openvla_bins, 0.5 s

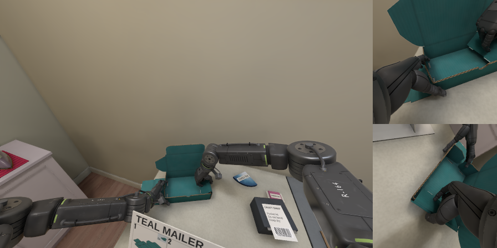R 99 299 619, 44 73 51, -90 39 21, 22, tips 12 15 104, 13 64 105, 6 37 59, -8 34 53, -17 33 48. L -90 349 588, 50 71 50, 15 50 -85, 81, tips 14 -13 106, 22 -112 88, 3 -116 89, -11 -111 88, -26 -105 70. Base. Camera 1450, 0 -83 -55

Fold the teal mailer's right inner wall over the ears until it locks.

123 131 128 128 126 131 0 130 147 122 130 111 123 128 128 127 128 128 127 128 128 127 128 128 128 128 128 128 255 128 128 128 128 128 128 128 128 128 128 128 128 128 128 128 128 128 128
